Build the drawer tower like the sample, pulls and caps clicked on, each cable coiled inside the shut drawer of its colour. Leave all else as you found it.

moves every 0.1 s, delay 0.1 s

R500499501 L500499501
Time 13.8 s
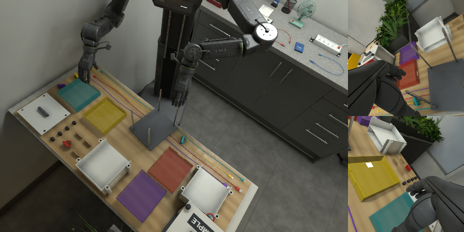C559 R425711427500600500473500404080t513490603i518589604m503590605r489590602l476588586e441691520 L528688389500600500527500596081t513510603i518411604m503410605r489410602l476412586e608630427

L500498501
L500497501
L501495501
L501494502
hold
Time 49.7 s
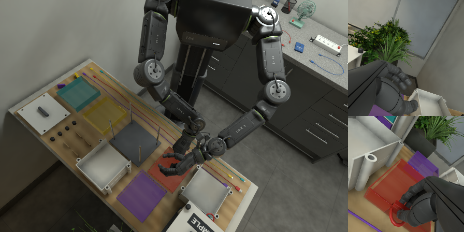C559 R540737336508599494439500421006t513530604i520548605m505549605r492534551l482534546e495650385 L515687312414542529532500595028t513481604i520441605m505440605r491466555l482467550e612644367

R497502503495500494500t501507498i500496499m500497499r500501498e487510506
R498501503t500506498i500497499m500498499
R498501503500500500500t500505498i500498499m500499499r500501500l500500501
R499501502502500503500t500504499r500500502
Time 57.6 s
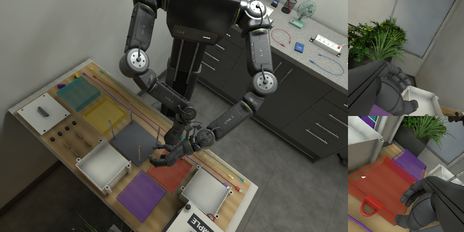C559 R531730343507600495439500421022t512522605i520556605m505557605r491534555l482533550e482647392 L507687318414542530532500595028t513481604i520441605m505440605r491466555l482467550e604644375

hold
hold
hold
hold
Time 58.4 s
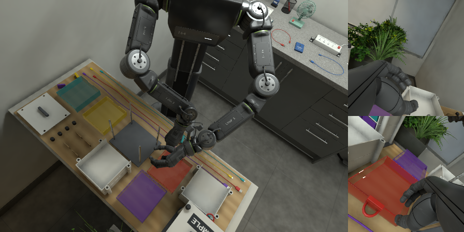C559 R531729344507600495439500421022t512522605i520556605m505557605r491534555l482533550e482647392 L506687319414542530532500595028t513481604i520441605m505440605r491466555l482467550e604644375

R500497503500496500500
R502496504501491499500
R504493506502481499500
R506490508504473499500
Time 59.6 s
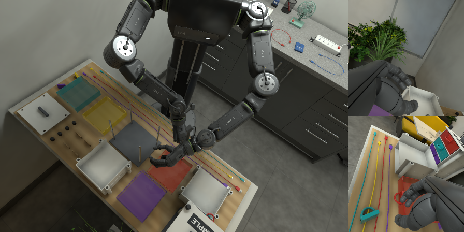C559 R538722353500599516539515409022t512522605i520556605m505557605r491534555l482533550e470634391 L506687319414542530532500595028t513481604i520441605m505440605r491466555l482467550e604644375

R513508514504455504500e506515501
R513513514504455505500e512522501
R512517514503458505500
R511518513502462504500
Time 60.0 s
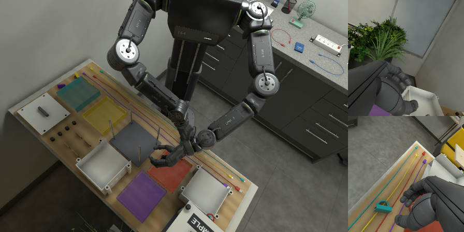C559 R542725358485597517579523443022t512522605i520556605m505557605r491534555l482533550e472637391 L506687319414542529532500595028t513481604i520441605m505440605r491466555l482467550e604644375

R508515511501472503500
R506510508501480502500
hold
hold
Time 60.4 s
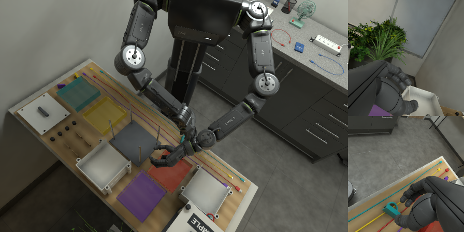C559 R545730361476596512593527473022t512522605i520556605m505557605r491534555l482533550e478643391 L506687319414542530532500595028t513481604i520441605m505440605r491466555l482467550e604644375

hold
hold
R499503501500500500500
R499508500501499499500
R499515499502499498500
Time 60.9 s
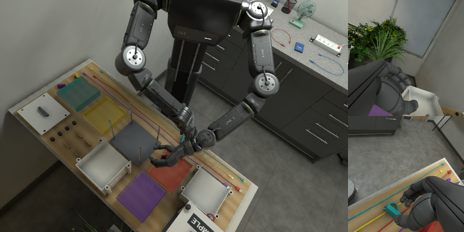C559 R545731361476596512593527474022t512522605i520556605m505557605r491534555l482533550e478643391 L506687319414542529532500595028t513481604i520441605m505440605r491466555l482467550e604644375

R499521498503499497500
R498524499503500497500
R497524501503500498500
R497519502
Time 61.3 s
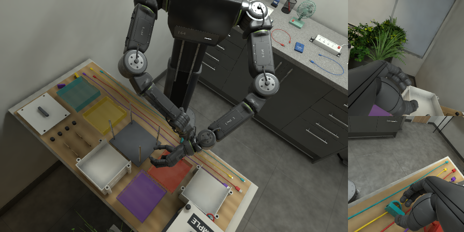C559 R544738360478596515594525476022t512522605i520556605m505557605r491534555l482533550e480650394 L506687319414542529532500595028t513481604i520441605m505440605r491466555l482467550e604644375

R498513502
R499506502
hold
hold
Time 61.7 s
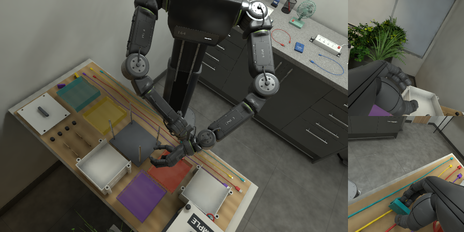C559 R544743360479596517594524476022t512522605i520556605m505557605r491534555l482533550e482655395 L506687319414542530532500595028t513481604i520441605m505440605r491466555l482467550e604644375

hold
Rt500503500i500498500m500497500
Rt500505500i500496500m500495500
Rt500505500
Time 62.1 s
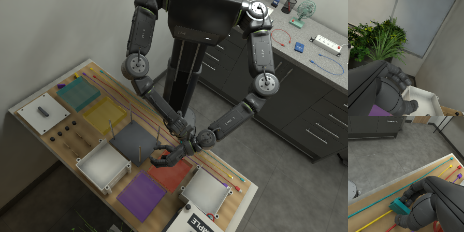C559 R544743360479596517594524476021t512522605i520556605m505556605r491534555l482533550e482655395 L506687319414542530532500595028t513481604i520441605m505440605r491466555l482467550e604644375

Rt500505500i500496500m500495500
Rt500504500i500496500
Rt500504499i500499500m500498500
Rt502517494i499492498m500492497r500500499l500500499
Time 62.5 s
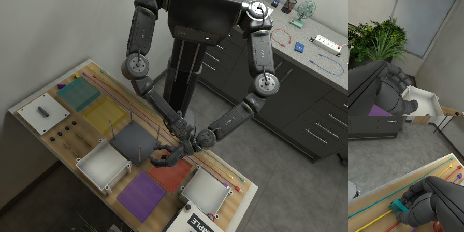C559 R544743360479596517594524476010t512528605i520551605m505550605r491534555l482533550e482655395 L506687319414542530533500595028t513481604i520441605m505440605r491466555l482467550e604644375

Rt504528487i498487495m499487493r500500498l501500498
Rt503526488
Rt502522490m499488494r500500498l501501498
Rt502518492i498490496m500490495r500500498l501500498
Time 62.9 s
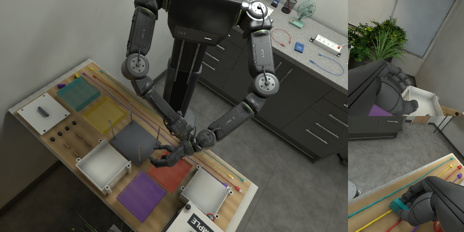C559 R543743360479596517594524476004t513532604i520549605m505548605r491534553l482533548e482655395 L506687319414542530532500595028t513481604i520441605m505440605r491466555l482467550e604644375

Rt501516494i499492497m500492497r500500498
Rt501513495i499493498m499493497r500500498l500500498
Rt501511496i499495498m499494497r500500498l500500498
Rt501507498i499496499m499495498r500500498
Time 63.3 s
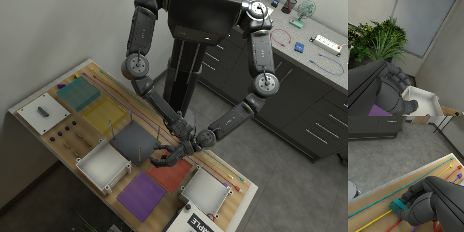C559 R544743360479596517594524476005t513531604i520550605m505549605r492534550l482533546e482655395 L506687319414542530532500595028t513481604i520441605m505440605r491466555l482467550e604644375

R500496501t500506498i499497499m500496498r500501498l500500498
R499492501r500501498
R499484502l500501499e494488496
R497475503500499499500i500496499r500501499e489482494
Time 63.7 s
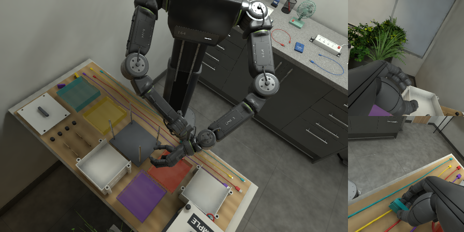C559 R543741360479596517594524476006t513530604i519550605m506549605r492535548l482533544e481653395 L506687319414542530532500595028t513481604i520441605m505440605r491466555l482467550e604644375

R492464507500498499500t500508497
R484455511500496499500t501509497i500495498m499495498r500501499l500501499
R473449518499493499500
R464448524499490498500e449463509
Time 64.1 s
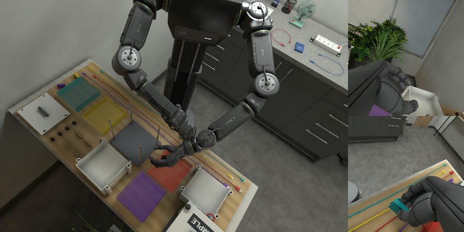C559 R540729362480597515595523479006t513530604i520549605m505549605r492536547l482534543e474646393 L506687319414542530533500595028t513481604i520441605m505440605r491466555l482467550e604644375

R454452529499488498500t501511497m500494498
R448458533499486498500t501512496i499495498m500493497
R443465536499485497500
R440470538500484497500t501511496m499494497e444483541
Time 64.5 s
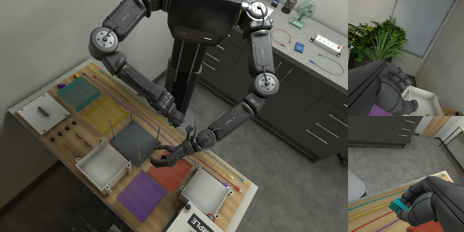C559 R524713371480598510598520493005t513530604i520549605m506548605r492536547l482535543e455633398 L506687319414542530533500595028t513481604i520441605m505440605r491466555l482467550e604644375

R439473539500484497500t501510497i499496499e447485547
R438474540500484497500e451484552
R438477540500484497500m500495498
R438482540500483497500t500509497
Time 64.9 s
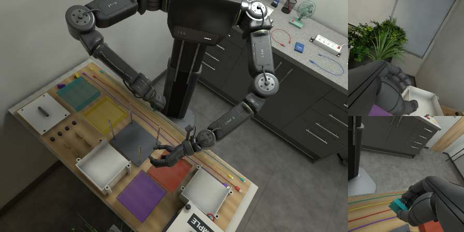C559 R502703384483598505598516511005t513530604i520549605m505548605r492536547l482535543e435627414 L506687319414542530533500595028t513481604i520441605m505440605r491466555l482467550e604644375

R439491540501483497500
R439502539501483497500t500508498i499496499m500496498
R439513539501483497500t500507498
R439521538501484497500t500506498i500497499
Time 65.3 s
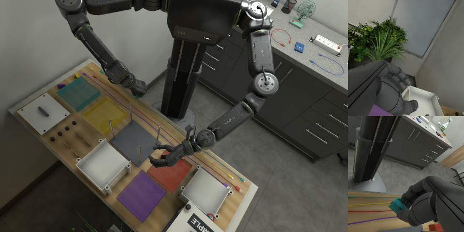C559 R480701397487599501594512531006t512530604i520549605m505548605r492536547l482535543e422625436 L505687319414542530533500595028t513481604i520441605m505440605r491466555l482467550e604644375

R439526538501484497500t500506498i500498499m500497499r500500501l500500501e491502541
R439529539501484497500t500505498e494501536
R439529539501484497500t500505499r500499502l501500502e496500530
R440529539501484497500t501506498
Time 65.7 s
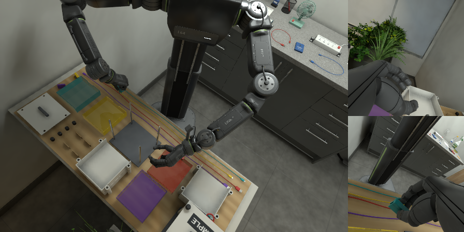C559 R456711412492600499586507550006t512530604i520549605m506549605r492536548l482535544e417627455 L505687319414542529532500595028t513481604i520441605m505440605r491466555l482467550e604644375

R439529538501484497500t501508498i499497499m499495498
R439529538501483497500r500500499l500500499
R439529538501484498500
R441529537501484498500m500496498
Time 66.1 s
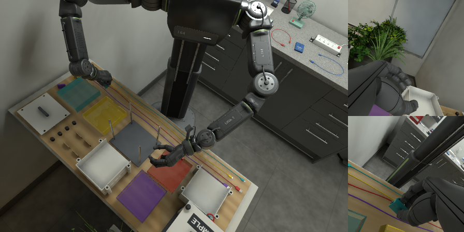C559 R437721422497600498576504564006t513530604i519549605m505548605r492535549l482535544e417627461 L505687319414542529532500595028t513481604i520441605m505440605r491466555l482467550e604644375

R446526535502486498500t500507498
R453522530502487498500
R466515522501491499500t500506498m500497498
R478510515500494500500
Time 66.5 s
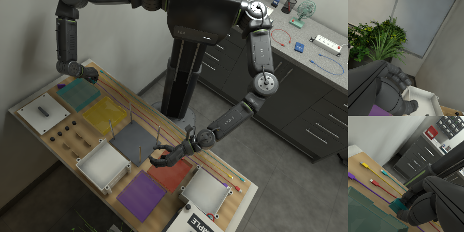C559 R417730434501600500564500577006t513530604i519549605m505548605r492535548l482535543e417630460 L505687319414543529532500595028t513481604i520441605m505440605r491466555l482467550e604644375

R489504508l500500501
R496501504500498501500t500508497m500496498
Rt501510497i500496499m499495498l500501500
Rt501511497i500495499m499494498r499501499l500500499
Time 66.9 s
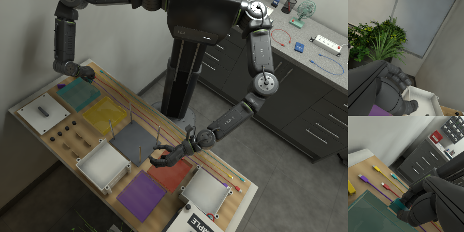C559 R414731436500600499562500579006t512530604i519549605m506548605r492535548l482535544e417631460 L505687319414542529532500595028t513481604i520441605m505440605r491466555l482467550e604644375

Rt501512496i499494498l500500499
hold
Rt500509497i499496499m500495498
R502499501t500507498i500497499m500496498
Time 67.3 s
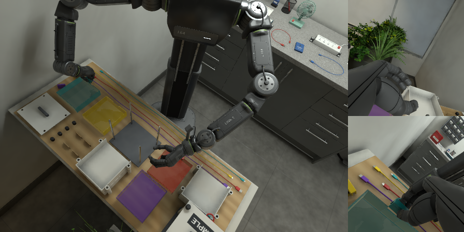C559 R414731436500600500562500579005t512530604i519549605m505548605r491536547l481535543e417631460 L505687319414542529532500595028t513481604i520441605m505440605r491466555l482467550e604644375

R503499501t500506498
Rt500505499i500498499m500497499r500500501
Rt500504499l501500501
Rr500499502l501499502
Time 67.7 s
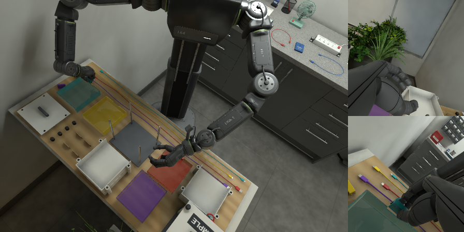C559 R415731436500600500562500579006t512530605i520549605m505548605r491536548l481535543e417631460 L505687319414542530532500595028t513481604i520441605m505440605r491466555l482467550e604644375

Rt500504499i500499500m500498499
Rr500499502l500499502
R501500501t500503499
R500500501500500499500r500500502l500500502
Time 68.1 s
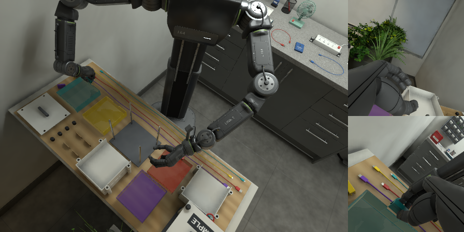C559 R415732436500600500562500579007t512529605i520550605m505549605r491535550l482534546e417631460 L505687319414542529532500595028t513481604i520441605m505440605r491466555l482467550e604644375

R500501501499499498500t500502499m500498499
R499502501498498497500r500499502
R499504501497498497500t501504499
R499504501497498497500t501507498i499498499m500497498r501500500
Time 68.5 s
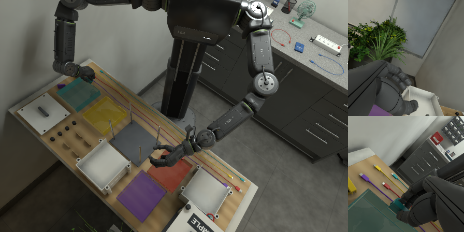C559 R414732436503600498561500580007t512529604i520549605m505549605r491534552l482534547e417631459 L505687319414542529532500595028t513481604i520441605m505440605r491466555l482467550e604644375

R500504502t501509498i499497499m500496498r500501498l501500498
R502503502499499498500r500500498
R502503502t501510497i499496499m499495498r500500498
R502503501t501509497r500500498l500500498
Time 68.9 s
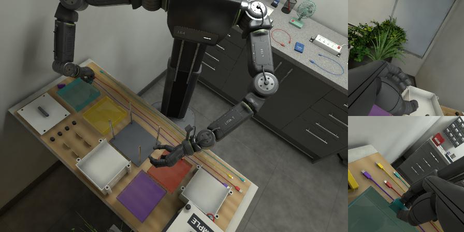C559 R414734436506600496559500581006t513530605i520549605m506548605r492534551l482534546e417632459 L505687319414542530532500595028t513481604i520441605m505440605r491466555l482467550e604644375

R502503501t500507498i500497499m499496499r500500498
Rt500505498m500497499r500501498l500501499
R502501501t500504499r500501499
R502500501t500504499i500498499m500497499r500501501l500500501
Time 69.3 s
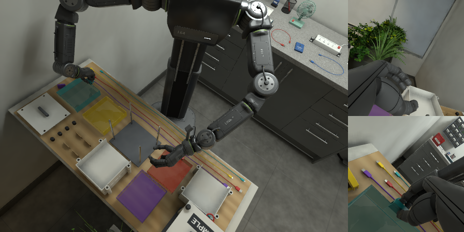C559 R414735436506600496559499581006t513530604i520549605m505549605r492535548l482534544e418633458 L505687319414542529532500595028t513481604i520441605m505440605r491466555l482467550e604644375

hold
Rr500500502
Rm500498499l501500501
hold
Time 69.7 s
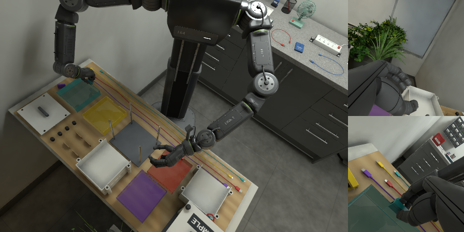C559 R414736436506600496559499581007t513529605i520549605m505548605r492535550l482534545e418633458 L505687319414542529532500595028t513481604i520441605m505440605r491466555l482467550e604644375

hold
R501500501500500501500
R501501500m500497499
R502502500502500503500
R502503499503500504500
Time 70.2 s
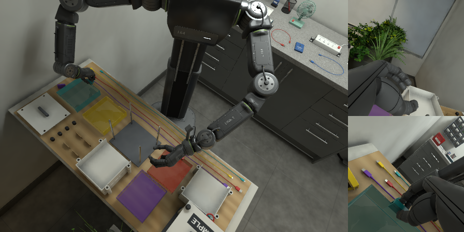C559 R414736436505600496559500581007t513529605i520549605m505549605r492535550l482534546e418633457 L505687319414542529532500595028t513481604i520441605m505440605r491466555l482467550e604644375

R502504499505500506500
R502505499506501508500
R503504499506501509500
R503503498506500509500
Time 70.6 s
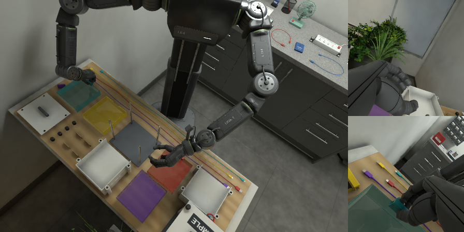C559 R414738436497600503560499580007t513529605i520549605m505549605r492535550l482534546e418634454 L505687319414542529532500595028t513481604i520441605m505440605r491466555l482467550e604644375

R503502499505500507500r500499500
R503501499t500504499i499499500l500500501
R503501499501500501500
R502501500499500498500r500500501
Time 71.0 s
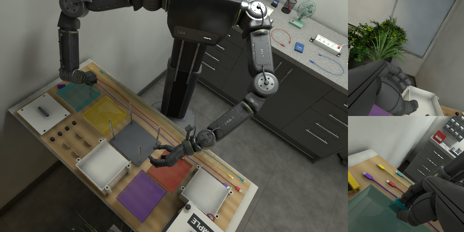C559 R415739435490599508560500580007t513529605i520550605m506549605r492535551l482534546e419635452 L505687319414542530532500595028t513481604i520441605m505440605r491466555l482467550e604644375

R501501500497500496500m500498499
R501502501495500495500t500503499
R500502501495500495500
R500501502496500495500l500499501
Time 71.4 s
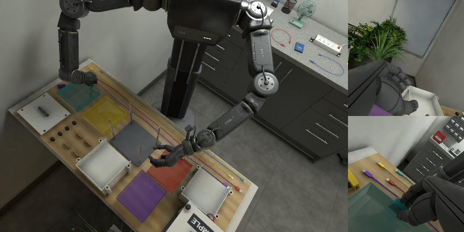C559 R415739435494600505560499580007t512530605i519550605m506549606r492535551l482534546e419636452 L505687319414542530533500595028t513481604i520441605m505440605r491466555l482467550e604644375

hold
R501500501498500498500t501505498i500498499m499497498
Rt501506498m499496498r500500499l500500499
Rt501507498i500497499
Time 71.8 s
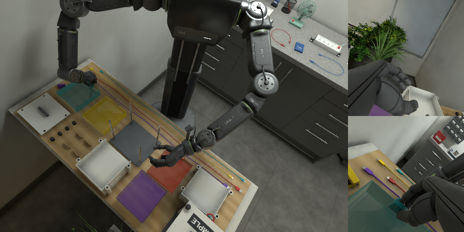C559 R415740435499600502560500580007t512529604i519550605m505549605r492535552l482533547e419636453 L506687319414542529532500595028t513481604i520441605m505440605r491466555l482467550e604644375

Rt501511497i499495499m500494498r499500498l501501498
Rt501516495i499493498m500492497r499500498
Rr500500498l500501498
Rt501517493i499492497m499491495r500501498
Rt503527486i498487494m499486492
R501500501t505534480i497483492m499483489l500500499
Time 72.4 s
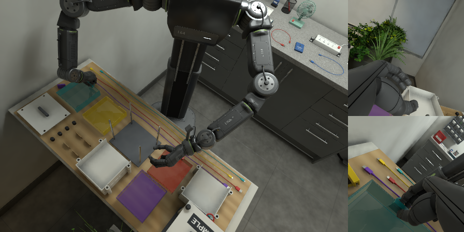C559 R415740435499600501560500580005t513531604i520549605m505548605r492535549l482534544e419636453 L505687319414542530532500595028t513481604i520441605m505440605r491466555l482467550e604644375

Rm498483490r500501499
R501501501m497482490l500501499
R501503501
R500505501
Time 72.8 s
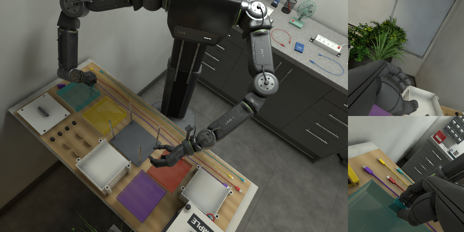C559 R415740435499600501560500580003t513531604i523548605m506548604r492536547l481535543e419636453 L506687319414542529532500595028t513481604i520441605m505440605r491466555l482467550e604644375

R500507501
R500510501
R500512501
R500514501t505535479m498484491
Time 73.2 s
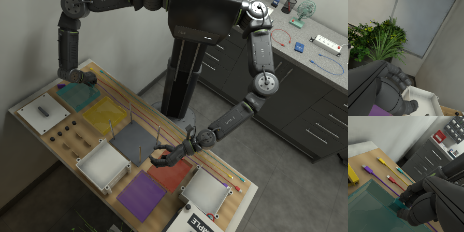C559 R415741435499600501560500580003t513531604i523547604m506547604r492536547l481535543e419637452 L506687319414542529533500595028t513481604i520441605m505440605r491466555l482467550e604644375

R500514500
R499514500
R499514500
hold
